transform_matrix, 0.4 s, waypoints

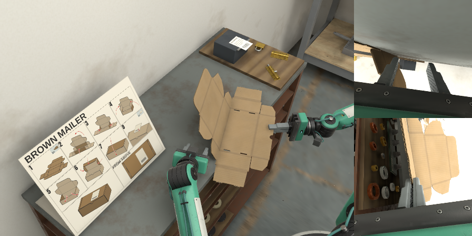R 492 -130 826, 73 69 -2, 1 1 100, 2. L 631 142 845, 35 -82 -45, 92 40 -1, 54. Base. Camera 157 809 1891, 44 -52 -74, -76 -65 0
right matrix: -0.686 0.011 0.727 0.492 0.727 0.011 0.686 -0.130 -0.001 1.000 -0.015 0.826; gripper: 0.002
left matrix: -0.183 0.917 0.354 0.631 0.409 0.399 -0.821 0.142 -0.894 -0.006 -0.448 0.845; gripper: 0.054
base: 0.000 0.000 0.000

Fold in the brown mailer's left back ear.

right matrix: -0.685 0.098 0.722 0.493 0.728 0.050 0.684 -0.131 0.031 0.994 -0.106 0.831; gripper: 0.000
left matrix: -0.182 0.917 0.355 0.631 0.410 0.400 -0.820 0.142 -0.894 -0.004 -0.448 0.846
